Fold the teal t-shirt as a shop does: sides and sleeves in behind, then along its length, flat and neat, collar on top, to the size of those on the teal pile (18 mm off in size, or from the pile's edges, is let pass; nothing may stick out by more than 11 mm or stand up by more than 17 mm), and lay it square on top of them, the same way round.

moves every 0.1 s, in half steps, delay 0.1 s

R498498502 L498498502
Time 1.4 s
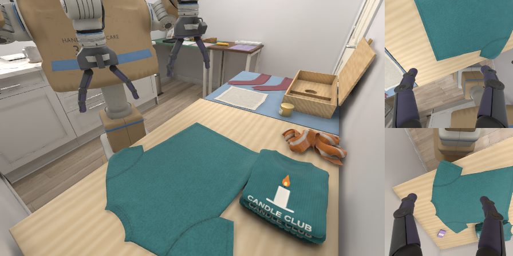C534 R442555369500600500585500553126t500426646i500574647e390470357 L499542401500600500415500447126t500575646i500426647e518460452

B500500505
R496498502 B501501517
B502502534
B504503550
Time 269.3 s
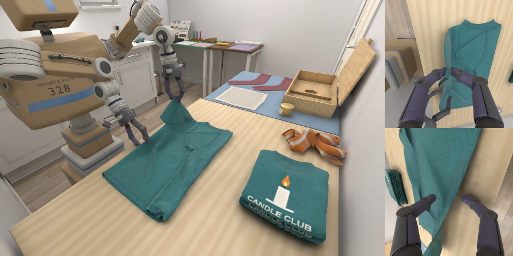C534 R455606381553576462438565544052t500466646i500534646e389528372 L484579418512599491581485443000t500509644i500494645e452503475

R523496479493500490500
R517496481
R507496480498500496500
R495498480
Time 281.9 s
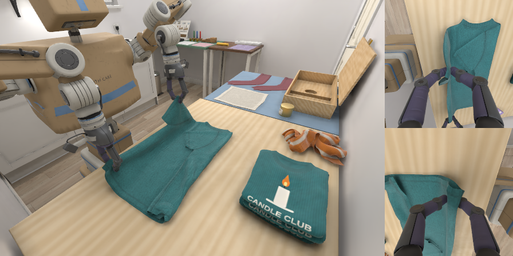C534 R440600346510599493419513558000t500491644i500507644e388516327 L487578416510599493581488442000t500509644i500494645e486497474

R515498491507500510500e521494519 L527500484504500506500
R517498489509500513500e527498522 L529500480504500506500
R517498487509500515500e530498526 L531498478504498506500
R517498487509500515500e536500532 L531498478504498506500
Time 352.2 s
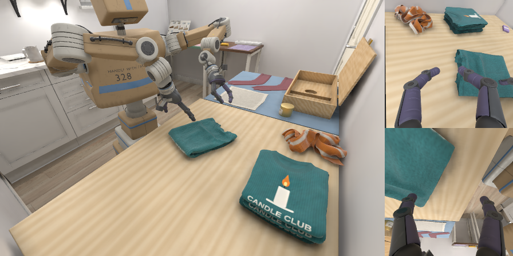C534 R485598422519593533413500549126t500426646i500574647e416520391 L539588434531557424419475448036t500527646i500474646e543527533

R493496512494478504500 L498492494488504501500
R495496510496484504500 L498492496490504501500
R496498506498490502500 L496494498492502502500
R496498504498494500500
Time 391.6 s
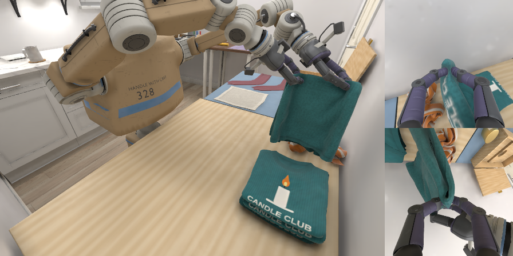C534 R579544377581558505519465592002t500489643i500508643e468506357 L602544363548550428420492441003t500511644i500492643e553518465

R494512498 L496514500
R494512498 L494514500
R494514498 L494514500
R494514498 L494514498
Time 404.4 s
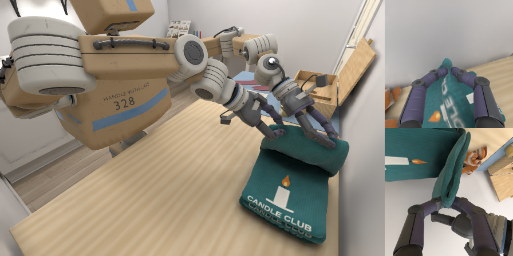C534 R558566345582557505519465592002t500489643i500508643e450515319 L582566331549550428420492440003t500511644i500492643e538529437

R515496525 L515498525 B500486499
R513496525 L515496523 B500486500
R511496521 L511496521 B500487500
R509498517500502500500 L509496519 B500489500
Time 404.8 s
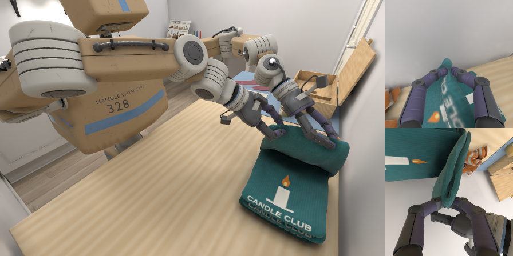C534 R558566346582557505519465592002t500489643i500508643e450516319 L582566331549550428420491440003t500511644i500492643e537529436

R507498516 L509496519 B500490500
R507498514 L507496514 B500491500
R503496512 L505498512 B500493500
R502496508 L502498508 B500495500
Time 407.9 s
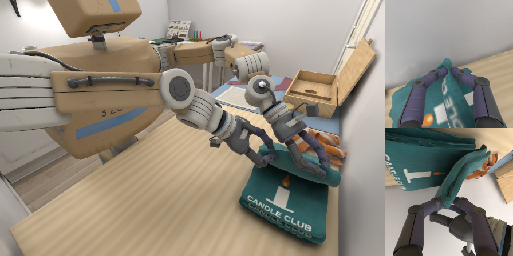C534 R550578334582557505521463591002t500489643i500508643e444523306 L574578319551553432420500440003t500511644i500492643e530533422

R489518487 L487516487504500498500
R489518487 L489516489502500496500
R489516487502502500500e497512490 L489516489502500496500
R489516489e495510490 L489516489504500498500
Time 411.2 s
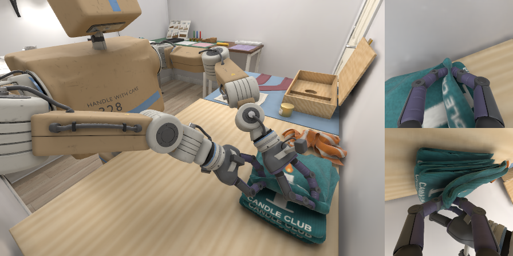C534 R544591325582557505522461590002t500489643i500508643e440530297 L567592310553556436420510441003t500511644i500492643e520541408

R492504492502502500500 L492502496502500498500
R492502494 L492502496502500498500
R492502494 L492504496504500496500
R492504494 L492504496
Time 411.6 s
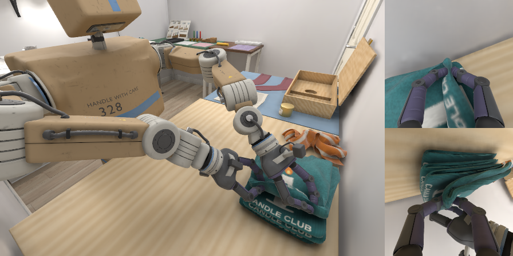C534 R543593323582557504523460589002t500489643i500508643e439531295 L566593308554556438420512441003t500511644i500492643e517542405

R492504494500502500500 L490504495502500498500
R492504494 L490504495502500498500
R492506494 L492504496502500498500
R492506494502502500500 L492504496502500498500
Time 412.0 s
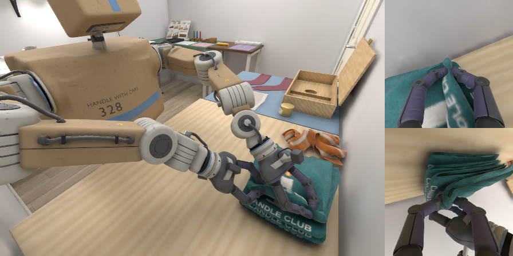C534 R542594321582557504524460589002t500489643i500508643e438532294 L565595306555557439420515441003t500511644i500492643e514543402

R494504494 L494504498502500498500
R496502498 L494502500502500498500
R496502500 L496500502
L496500504
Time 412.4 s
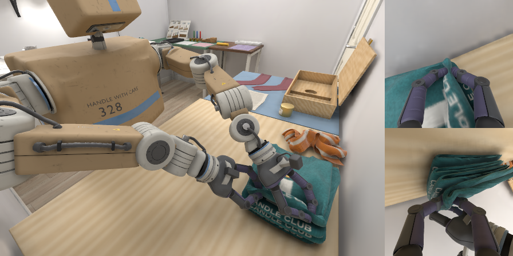C534 R541595320582557503524459588002t500489643i500508643e437533293 L564596305556557440421516442003t500511644i500492643e511544400

hold
hold
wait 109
R496496498t500520490i500472484 L494496504t500480489i500528484
R492496496498500502500t500507496i500488493 L492496504t500493496i500512494
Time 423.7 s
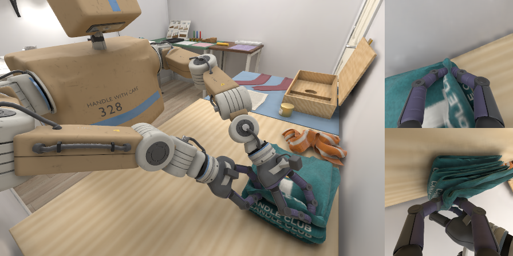C534 R541596320582557503525459588002t500489643i500508643e437533293 L564596305556557440421516442003t500511644i500492643e511545400

R492496494496500502500t500488502i500511502 L490496503496500502500t500512501i500489502
R494498494494500504500t500479502i500523503 L490496501494500504500t500521502i500477503
R498498496492500506500t500478502i500526503 L492496502494500506500t500521502i500474504
R498496498492500506500t500487501i500518502 L494496504494500506500t500512501i500477502
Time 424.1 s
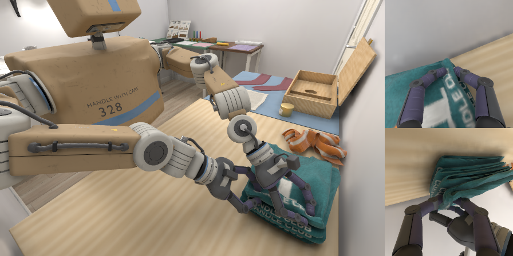C534 R540596318581559502525463589031t500474646i500522646e437531293 L562596304555556438420513441031t500527646i500479645e512544401

R498496498492500506500t500497500i500507500 L496496504492500506500t500503500i500484500
R496496496490500505500i500501500 L494496502490500505500i500490500
R496496496490500505500i500499500e511488515 L492496500492500506500t500499500i500495500
R496496496490500507500 L492496500492500506500i500502500
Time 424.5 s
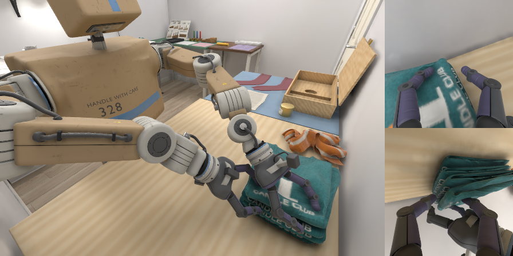C534 R539596316579562498527470591049t500467646i500533646e438529295 L562595303553555435420507440057t500533646i500460646e515545403

R496496494490500507500 L490496497492500506500i500505500
R494496494492500506500 L492496500492500506500i500507500
R494496494494500504500 L492498500494500506500i500507500
R496496496494500504500 L492496498494500504500i500506500
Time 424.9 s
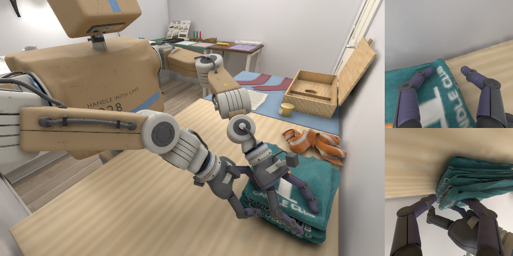C534 R538596315576565494528477593049t500467646i500532646e439527297 L560595302551553432420500440052t500533646i500464647e516545404

R496494496494500504500 L490494497i500505500
R496492496 L490490499496500502500i500504500
R496488496 L492484502
R498482498 L496482502
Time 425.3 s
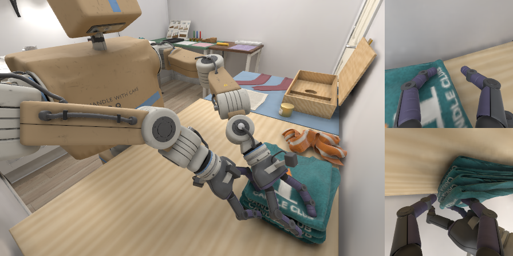C534 R538595313575566492528480594049t500467646i500532646e439525298 L559594301550552431420497440047t500533646i500469647e516545405

R498478502 L498480502i500499500
R498476502 L498476504
R498476502 L498474504
R498476502 L498474504
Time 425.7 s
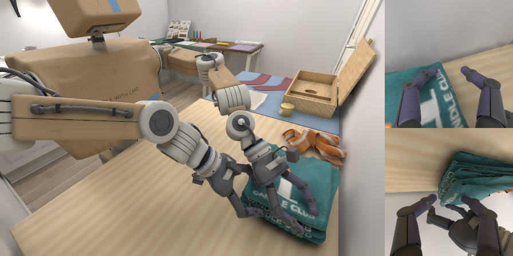C534 R538591313575566492528480594049t500467646i500532646e438523298 L559590301550552431420497440048t500533646i500469647e516542405

R500476502 L498476504
R500480504 L498480506
R498484504 L500484506
R498488502 L500488504
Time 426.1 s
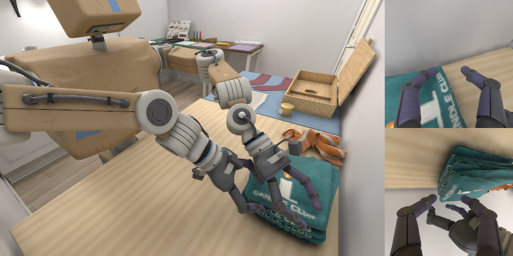C534 R538587313575566492528480594049t500467646i500532646e437521298 L559586301550552431420497440048t500533646i500468647e516540405

hold
hold
hold
L500496508
L503494512
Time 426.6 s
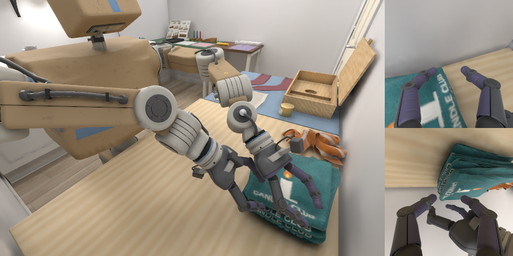C534 R538586313575566492528480594049t500467646i500532646e437521298 L559586301550552431420497440048t500533646i500468647e516540405

L509492521
L514492529
L520490537498500502500
L526488542
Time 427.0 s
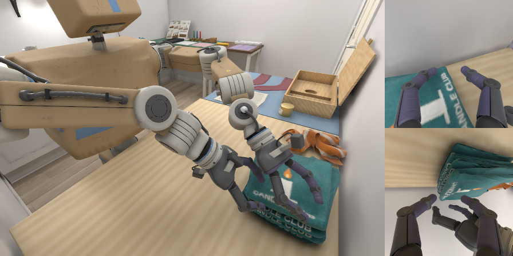C534 R538586313575566492528480594049t500467646i500532646e437521298 L561585305550552431420497440048t500533646i500468647e522538410

L527488544496500504500
L529490544494500504500
L529490544494500506500
L527492544494500506500
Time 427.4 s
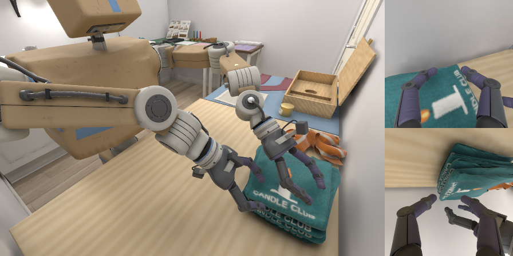C534 R538586313575566492528480594049t500467646i500532646e437521298 L567583313549551429420493440048t500533646i500468647e529537420

L527492544494498506500
L529492544494498504500
L530492542494500504500
L530494542494500506500
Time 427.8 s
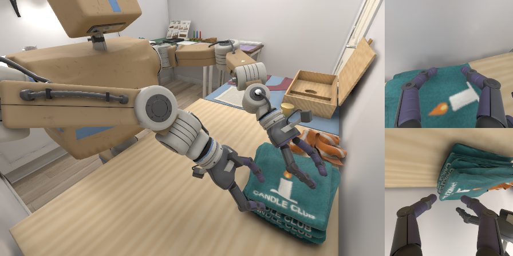C534 R538586313575566492528480594049t500467646i500532646e437521298 L574582322548549427421487440048t500533646i500468647e535537430

L528498542494498506500
L528498542494498504500
L530498542494500504500
L530498542494500506500
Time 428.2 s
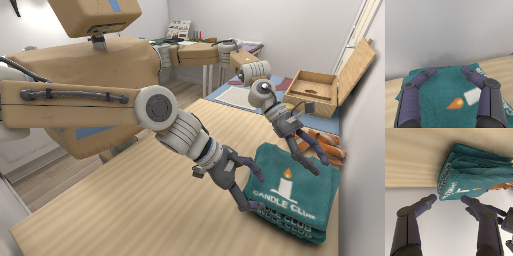C534 R538586313575566492528480594049t500467646i500532646e437521298 L580581330547547425422482440048t500533646i500468647e539538439

L528500540494500506500
L530500538494498504500
L530500538494498504500
L530502540494500504500
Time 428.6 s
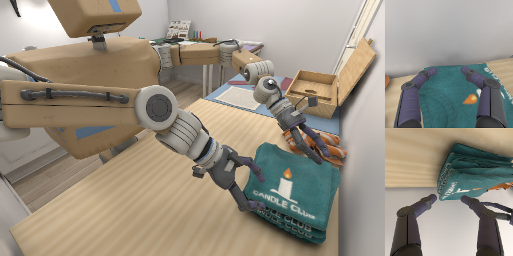C534 R538586313575566492528480594049t500467646i500532646e437521298 L587582338546546424423476440048t500533646i500468647e541540447

L528502538494500506500
L528504538494498506500
L530504538494498504500
L530506540494500504500
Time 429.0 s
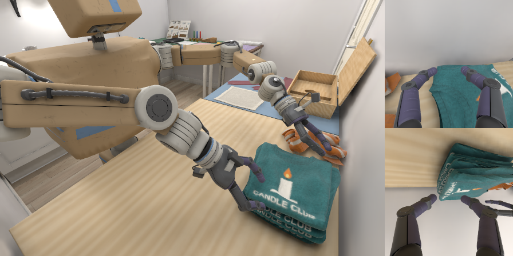C534 R538586313575566492528480594049t500467646i500532646e437521298 L593583346545544422425471441048t500533646i500468647e542543454

L530508538494500504500
L528508536494498504500
L522506529496498504500
L519504525496500504500
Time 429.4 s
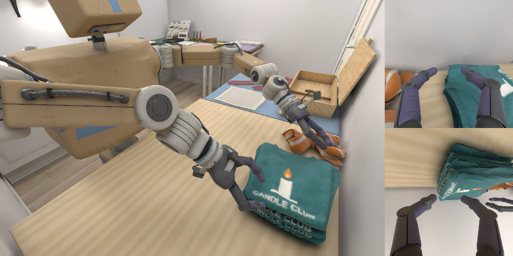C534 R538586313575566492528480594049t500467646i500532646e437521298 L600585354544542420426466442048t500533646i500468647e542545459

L511502517
L507500510498500502500
L502498504
hold
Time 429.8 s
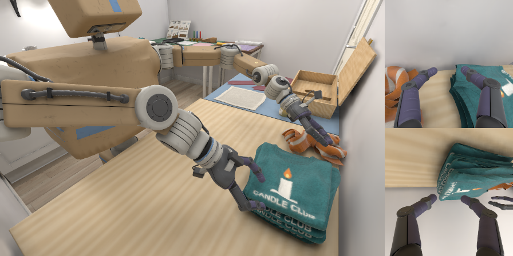C534 R538586313575566492528480594049t500467646i500532646e437521298 L603586357543541420427464442048t500533646i500468647e542546460

hold
hold
hold
L494496498
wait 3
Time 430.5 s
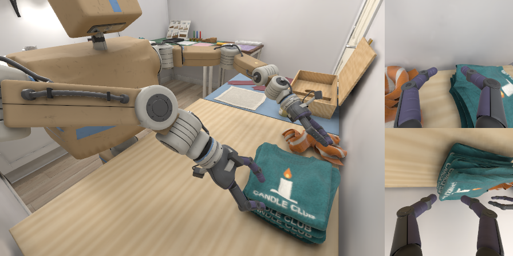C534 R538586313575566492528480594049t500467646i500532646e437521298 L603586357543541420427464442048t500533646i500468647e542546460

hold
Re505532488
Re503556478
Re505572478
Re507574482
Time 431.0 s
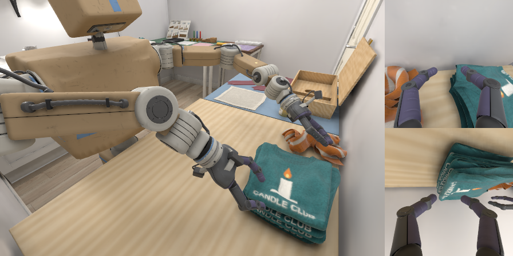C534 R538586313575566492528480594049t500467646i500532646e437527295 L603586357543541420427464442048t500533646i500468647e542546460

R498496502e507586484
Re506580492
Re510566505
Re510568507
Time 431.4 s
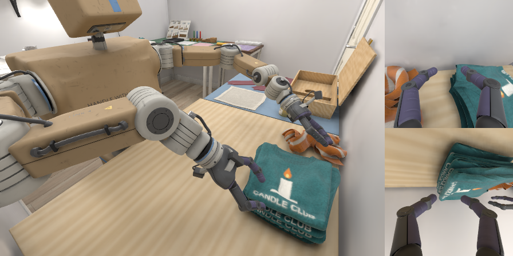C534 R538586313574566492528480594048t500467646i500532646e438543293 L603586357543541420427464442048t500533646i500468647e542546460

Re511570515
Re513564521
Re513562525
Rt500496500i500504500e514556529 Lt500497500i500504500
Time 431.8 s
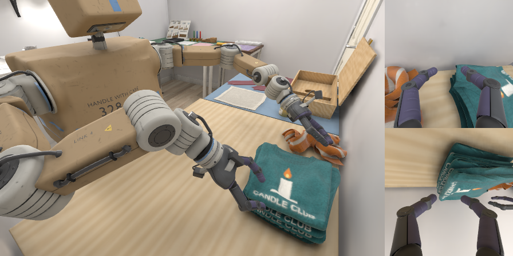C534 R538586313574566492528480594048t500467646i500532646e440557296 L603586357543541420427464442048t500533646i500468647e542546460

R498496500500502500500t500484500i500516500e511534521 Lt500495500i500505500
R498494502t500475500i500527500e511526519 L494496504t500495500i500505500
R500498504t500466500i500535500 L488496507t500495500i500505500
R504494504t500475500i500528499 L483494511t500495500i500505500
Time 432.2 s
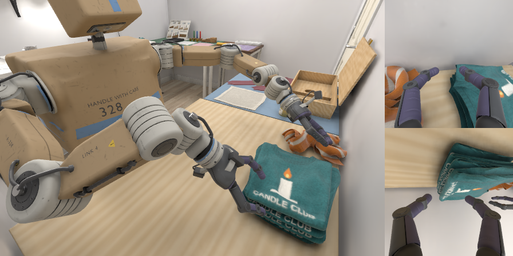C534 R538586313574567492528480594089t500447646i500552647e442562299 L602587357543541420427464442038t500528646i500473647e542546461

R506494504t500488500 L479492513500498498500t500495500i500505500
R508494506498502500500t500494499 L477494517500498496500t500495500i500505500
R510494509496502498500t500496499i500501500 L473494516502500496500t500495500i500505500
R511494509496504498500t500498499 L471494518502500494500t500495500i500505500
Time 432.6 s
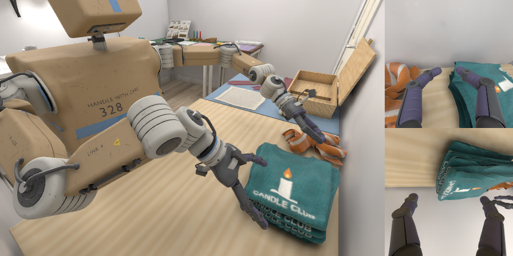C534 R540586315574566490529481594126t500426646i500574646e444560301 L599586360545540420427465442026t500521646i500479647e542546467

R511496509496504498500 L469494516502498494500t500495500i500505500
R510496509496504500500 L467496516502498492500t500495500i500505500
R510496509496504500500 L467496514502498492500t500495500i500505500
R511494509496504498500 L467496514502498492500t500495500i500505500
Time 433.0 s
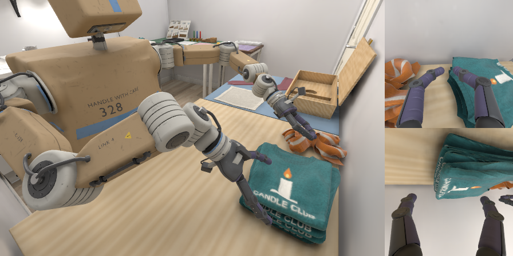C534 R543586316574566486532483593126t500425645i500574646e446559304 L593586364547540421426470440014t500515646i500485647e541546472

R511496509494506498500 L467496512502498492500t500495500i500505500
R511496509494506498500 L467496510504498492500t500495500i500505500
R511496511496504500500 L467496510504498494500t500495500i500505500
R510496509496504500500 L467496508502498494500t500495500i500505500
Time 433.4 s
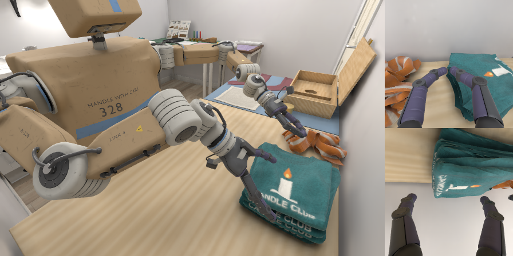C534 R547585318574564481535487593126t500425645i500574646e449558307 L587585366551539423425475438002t500509646i500490647e540545476

R510496509494504498500 L468498506502498492500t500498500i500503499
R510498507494506498500 L468498506502500492500t500490496i500515493
R511498509 L466498504502500492500t500492496i500513494
R511498511496504500500 L466498504502498492500t500497498i500506498
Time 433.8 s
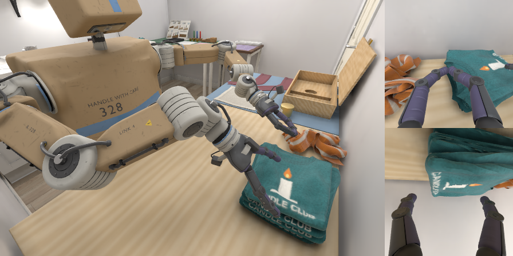C534 R550586320574563477538490592126t500425645i500574646e451557311 L580585368553537424425480437000t500505646i500493646e540546478

R511498509496504498500 L466498502502498492500
R511498509494506498500 L466500500502498492500i500505498
R510498509 L464502500502498492500
R510498509496504500500 L464502498502498494500t500497499
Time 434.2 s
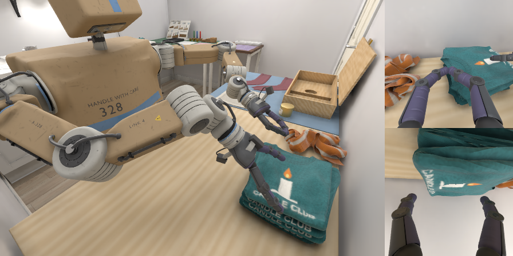C534 R553586321573562472541492591126t500425645i500574646e453556314 L574586368557536426425485436000t500506646i500493647e540547477

R512500507496504498500 L462504498504498494500
R511500511494506498500 L460504496504498492500i500504498
R511502511 L460506496502498492500
R511500511496504500500 L462506494502498492500
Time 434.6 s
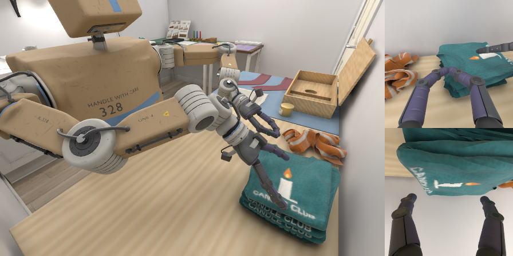C534 R556586323573561468544495590126t500425645i500574646e455554319 L566587368559535428425490434000t500506646i500493647e541549475

R512502507494504500500 L460506492502498492500
R510502509494504498500 L460506492502498492500e504506470
R510502509496504498500 L459506489502498492500t500498498e504498460
R510502509496506498500 L461506490502498492500e505482456
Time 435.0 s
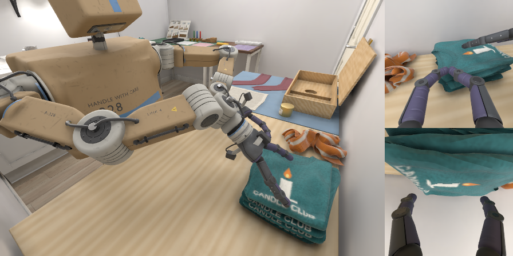C534 R559587325572559464546498589126t500425645i500574646e457553324 L559589367562533429426495433000t500506646i500493647e541550469

R508502508496504500500 L467506490502498494500e505472450
R506500504496504500500 L472506492502498494500e501464448
R502496502 L480502495e500468460
R500498502 L486502497e500478474
